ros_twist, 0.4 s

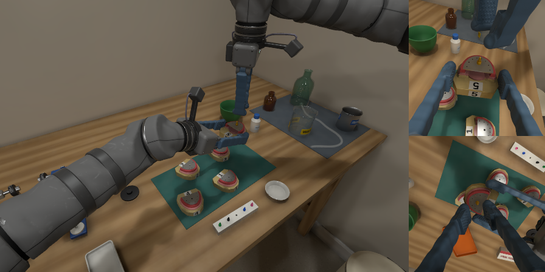R 551 33 234, 1 -1 -100, -78 63 -1, 20. L 547 56 162, 35 -85 -39, -92 -38 0, 67. Camera 141 283 508, 74 -27 -62, -34 -94 0

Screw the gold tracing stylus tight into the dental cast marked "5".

right_twist: {linear: {x: -0.091, y: -0.163, z: 0.046}, angular: {x: 0.01, y: 0.01, z: 0.00}}
right_gripper: {position: 0.020}
left_twist: {linear: {x: 0.170, y: 0.076, z: -0.044}, angular: {x: 0.00, y: 0.01, z: 0.39}}
left_gripper: {position: 0.057}
